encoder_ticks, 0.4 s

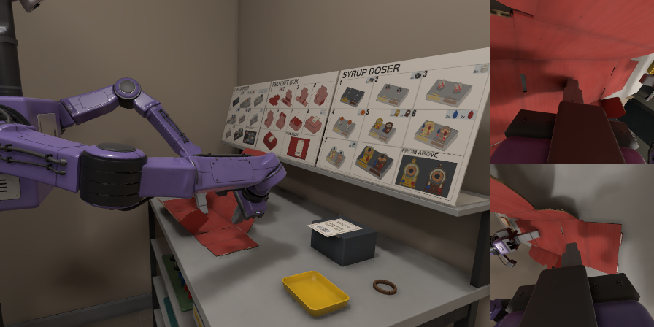R joints 78 44 96 67 -31 -90 36, 592 -188 924, -9 63 -77, 10 -77 -63, 0. L joints 118 12 28 88 14 -32 12, 550 36 876, 8 -55 -83, 10 -83 55, 0. Torso joints 750. Base. Camera 311 -922 1225, 37 91 -18, 93 -38 2
2934,2544,3141,2814,1690,1019,2456,0,3389,2188,2366,3053,2212,1686,2181,0,750,0,0,2048

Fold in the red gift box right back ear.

2920,2362,3192,2489,1701,1015,2333,0,3377,2181,2364,3043,2212,1683,2182,0,749,0,0,2048
